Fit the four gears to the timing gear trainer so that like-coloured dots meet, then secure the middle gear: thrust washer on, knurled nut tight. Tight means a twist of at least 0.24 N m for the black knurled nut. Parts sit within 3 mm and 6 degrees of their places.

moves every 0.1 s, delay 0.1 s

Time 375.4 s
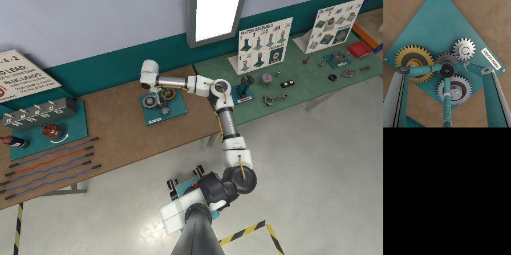C569 R443722384500600500412500452026t500480698i517510699m484510699e528648348

R501498498500577500500
R500498498500578500500m514489494
R500498498500578500500i485492495m514489495e498498500
R500498498500578500500t500509498m513490495
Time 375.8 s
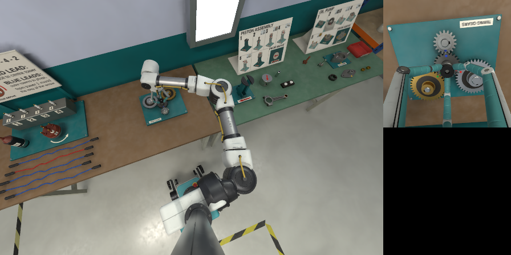C569 R443722384500600500407500536026t500481698i517510699m483510699e529647348

R500498498500578500500
R500498498500578500500i486493495e499497500
R500498498500578500500t500508498i487493496m512491496
R500498498500577500500t500507498i488494496m510491496e498496500
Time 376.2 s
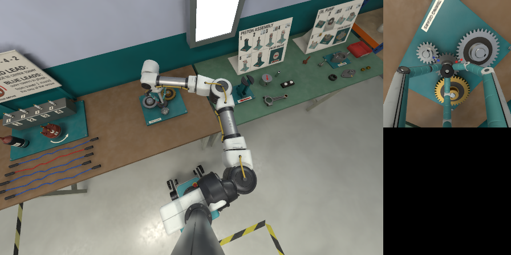C569 R443722384500600500468500595026t500480699i517510699m484510699e529646348

R500498498500577500500i489495496m509492497
R500498498500577500500t500506498e499496499
R500498498500578500500m509493497
R500498498500578500500e499495499
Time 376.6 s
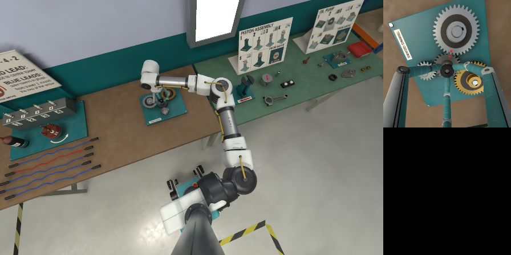C569 R443722384500600500552500585026t500480699i517510699m483510699e529645348

R499498498500574500500t500506498i491496497m507494497
R499498498500553500500t500502499i497499499m502498499
Rt500499500i500501500m499500500
Rt500499500i501501500m499500500
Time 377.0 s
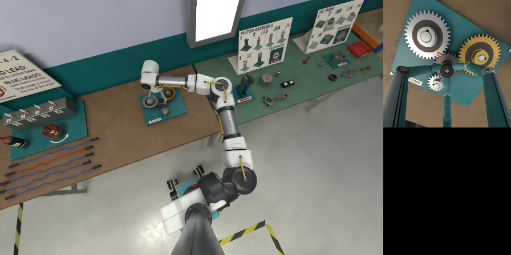C569 R443722384500600500595500531027t500479699i517510699m483510699e529644348

Rt500498500i501501500m498500500
Rt500497500i502501500m498501500
R500499499i502501500m498501500
Ri502501500m497502500
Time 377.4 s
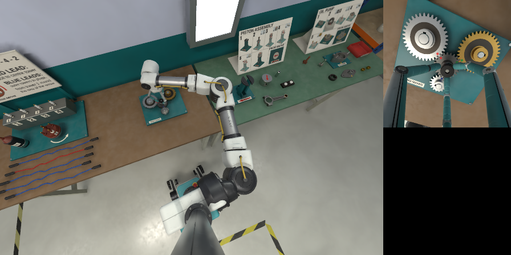C569 R443722384500600500597500522033t500476699i520512699m481511699e529643348

hold
R500499499501487500500t500499501i501501500
R500499499501465500500e501502500
R500499498500443500500
R500498499500430500500i501500500
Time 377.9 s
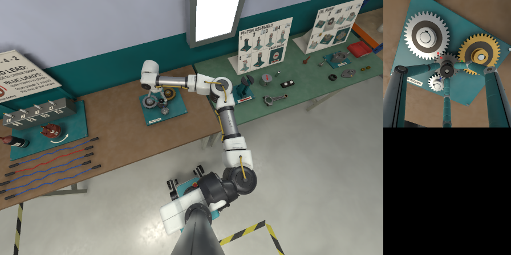C569 R443722384500600500594500535038t500475700i522513699m478513699e529644348

R500499499500426500500e500504500
R499499499500425500500
R500499498500425500500
R499499498500424500500
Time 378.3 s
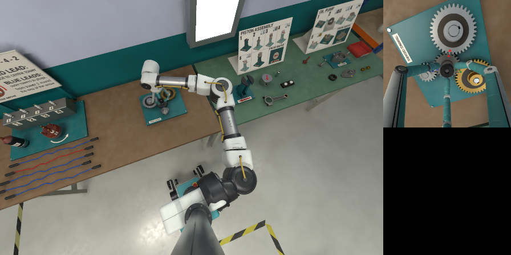C569 R443722384499600500540500591038t500474700i523513699m478513699e529645348

R500499499500424500500e499505500
R500498499500424500500
R500498499501424500500
R499498499501424500500e498503500
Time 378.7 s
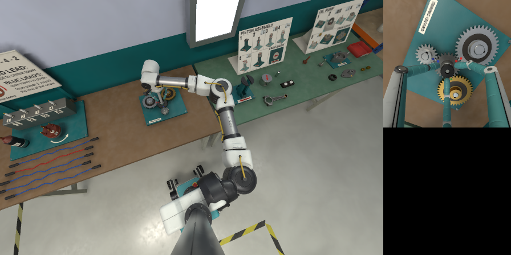C569 R443722384499600499457500590038t500474700i523513699m478513699e529646348

R499499499500424500500
R499499499500424500500
R499499498500424500500e497503500
R500499498500424500500
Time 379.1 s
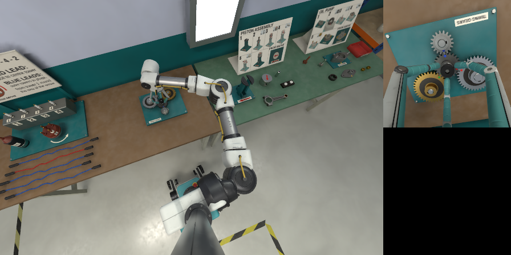C569 R443722384500600499404500527038t500474700i523513699m478513699e528647348

R500499498500425500500
R500498498501425500500e499502500
R500499499501424500500
R500498499501424500500
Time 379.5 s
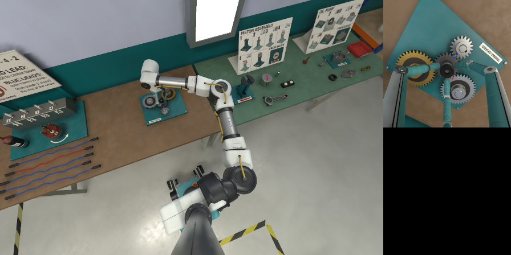C569 R443722384500600499416500445038t500474700i523513699m478513699e528648348

R500499499500424500500e498503500
R499499499500424500500
R499499499500424500500t500505500i496498500m504498500
R499498498501424500500e499502500
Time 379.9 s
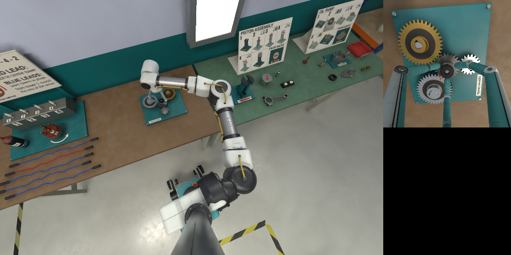C569 R443722384500600499487499401038t500474700i523513699m478513699e528649348

R500499498501438500500t500504500i496498500m504498500
R500498498501461500500t500504499i496498499m504497499
Rt500509497i490494497m511494496
R500499499500496500500t500511496i488493496m513493495
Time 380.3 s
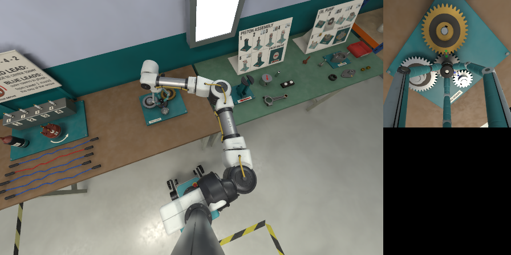C569 R443722384500600500556500417029t500479700i518511699m481510700e528649349

R500499498500513500500t500507498i494496498m510496497
R500498498500536500500
R500498498500557500500m509496498e498499500
R500498499500570500500i493497498m508495498
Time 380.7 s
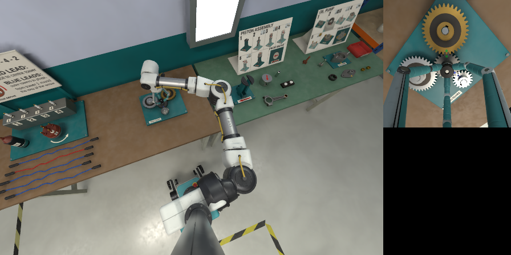C569 R443722384500600500549500413027t500480699i517509699m483510699e529649349

R500498499500574500500m507495498e497497500
R500499499500576500500
R500498499500576500500
R500499498500576500500t500505499i494497498m507495498e498498500
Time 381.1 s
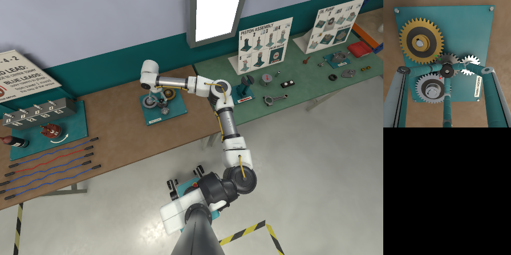C569 R443722384500600500471500404027t500480699i517510699m483511699e529648348

R500498499500576500500t500506499i493497498
R500498499500576500500t500505499
R500499499500576500500i493498498m506495497e498499500
R500499499500575500500t500504499i495499499m504495498
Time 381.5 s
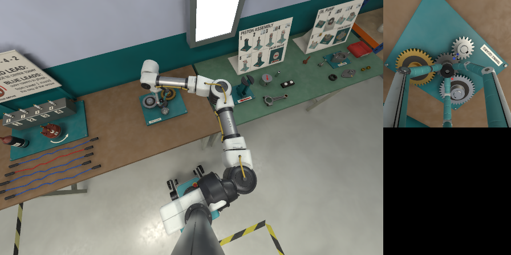C569 R443722384500600500413500450027t500480699i518510699m483511699e529648348

R500498498500575500500t500503499i496499499m503496499e499497500
R500498498500576500500i495499499
R500498499500576500500e499497500
R500499499500576500500m504495498
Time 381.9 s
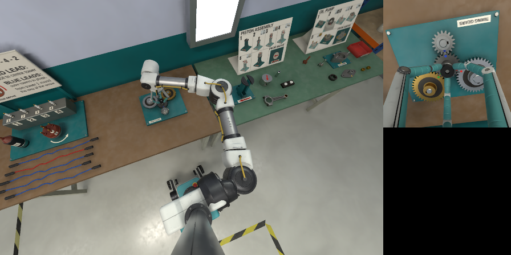C569 R443722384500600500409500542028t500480699i518510699m482511699e529647348

R500498499500563500500i494498498
R500498499500540500500
Rt500505498i493498498m504495498
R500498499500506500500i492499498m505495498
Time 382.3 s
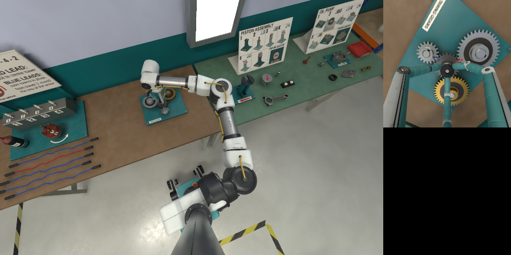C569 R443722384500600499460500592028t500480699i518510699m483511699e529646348

Rt500507498i489498497m507493497
Rt500510497i485495495m511490496
R500498499500503500500t500516495i478491492m518486493
R500498498501515500500t500526490i467485485m529480486e498497500
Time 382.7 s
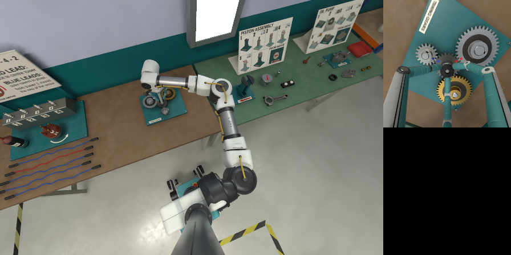C569 R443722384500600499465500594027t500480699i518509699m483511699e529646348

R500498498501528500500t500529489i463483483m532478484
R500498498501527500500t500528490
R499498499500517500500i463483483m532477483
Ri462484483m531476484
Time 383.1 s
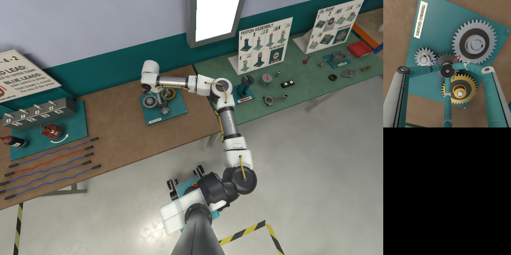C569 R443722384500600500486500599025t500482698i518509698m485511699e529646348

Rt500527490i462485483m530475484
hold
Ri462486483m529476484
R499498499500504500500
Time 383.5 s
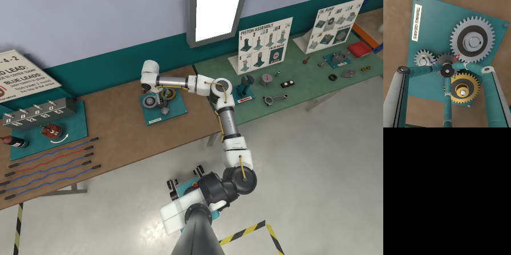C569 R443722384500600500492500600025t500481698i518508698m485511698e529646348

R499498499500509500500
R500498499500511500500i462487483m529475484
hold
hold
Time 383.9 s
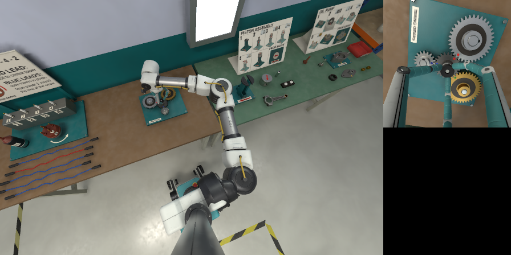C569 R443722384500600500498500600025t500481698i518508698m485511698e529646348

hold
Rt501527490i461487483m529473484
hold
R499498499500502500500
R499498499500507500500t501527490i460488483m528473484
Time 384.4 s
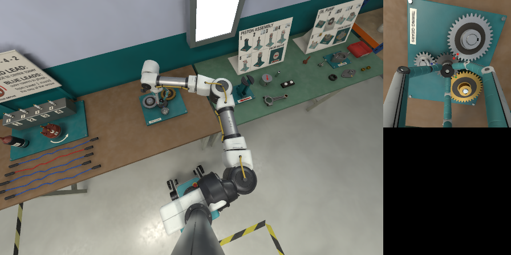C569 R443722384500600500501500600025t500481698i518508698m485511699e529646348

R499498499500511500500
R499498499500510500500
hold
hold
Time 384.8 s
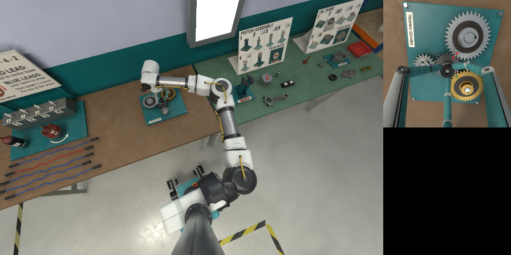C569 R443722384500600500509500600025t500481698i518508698m485511699e529646348

R500498499t501527490i461490483m529472483
hold
hold
R501498499500507500500t501526491i462491484m528471483
R501498499500512500500
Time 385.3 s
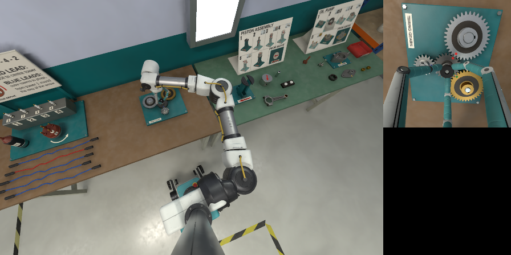C569 R443722384500600500511500599025t500481698i517508698m484511699e529646348

hold
R501498499500507500500
hold
R500498499t501526491i466484485m530479485
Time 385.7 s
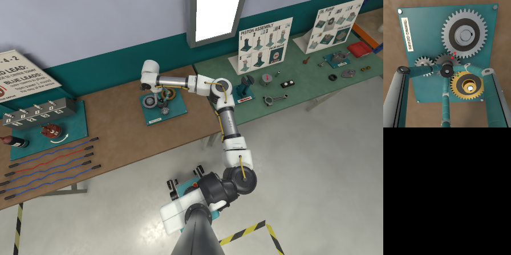C569 R443722384499600500521501598025t500481698i514513698m482506698e529646348

hold
Rt501525491i467483485m530480485
Rt500513496i483491494m516489494
Rt500501500i499500500m500499500
Rt500499500i500501500m499500500
Rt500499500i500502500m498500500
Rt500499500i500502500m498500500
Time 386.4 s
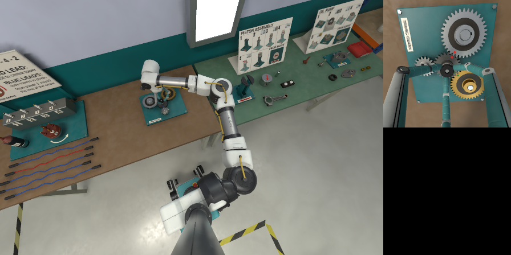C569 R443722384499600500521501598028t500479699i517513699m481507699e529646348

Rt500499500i501501500m498501500
Rt500499499
hold
R500495498t500496500i505502500m496503500
R500487498t500489501i511504500m491507500e499492499
R500475498t500488501i512504500m491508500
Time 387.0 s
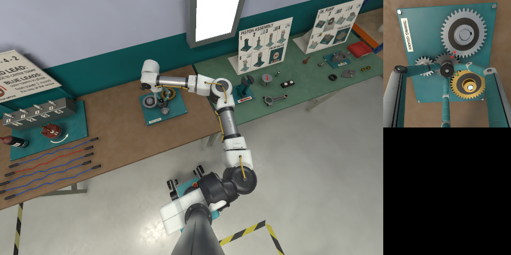C569 R443721384499600499522501598038t500474698i520516699m476510699e529646348

R501462497m494506501
R504454492i504500500
R509450485m499502500
R515451477m500501500e519476498
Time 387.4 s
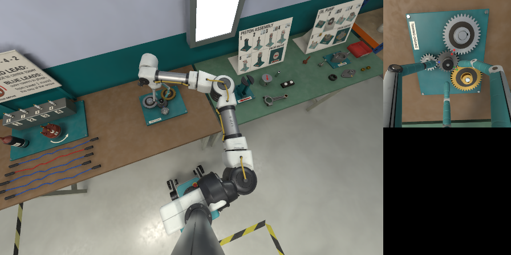C569 R444710383499600500522501598059t500464699i531518699m469517700e530640348

R519453472e525475497
R519460471
R516469475
R511480483
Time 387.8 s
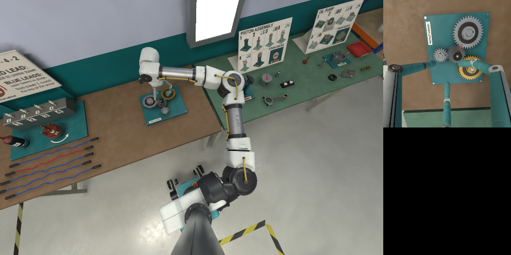C569 R450696375499600500522500598059t500464699i531518699m468518700e537633348

hold
R502495495
hold
hold
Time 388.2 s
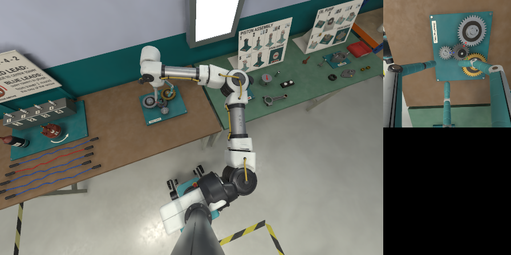C569 R452692372499600500522501598059t500464699i531518699m468518700e540630347

hold
hold
hold
hold
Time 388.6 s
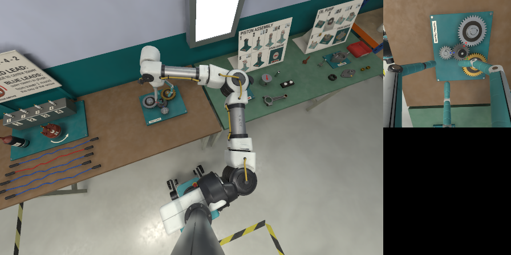C569 R452692372499600499522501598059t500464699i531518699m468518700e540630347

hold
hold
hold
hold
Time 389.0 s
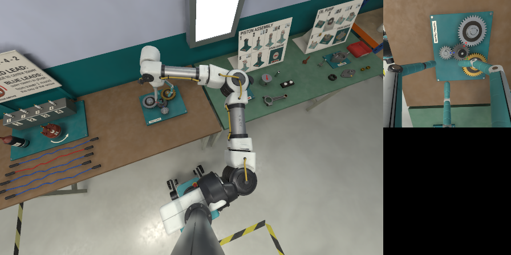C569 R452692372499600499522501598059t500464699i531518699m468518700e540630347

done
